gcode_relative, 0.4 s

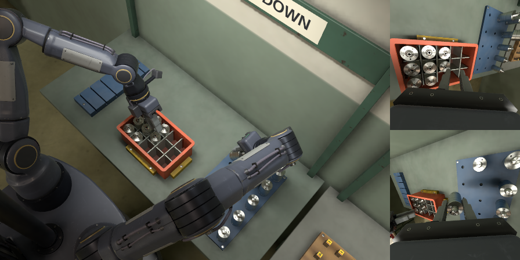R 531 -256 159, 0 47 -88, 0 -88 -47, 35. L 422 6 143, 0 -46 -89, -1 -89 46, 21. Base. Camera 79 -458 1138, 37 32 -87, 69 -72 3

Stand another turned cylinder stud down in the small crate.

T1 G91 G1 X-24.7 Y50.7 Z9.3 A16.1 B-0.2 C-0.1 S0.1
T2 G91 G1 X3.8 Y0.7 Z13.0 A-16.4 B0.0 C0.1 S21.5
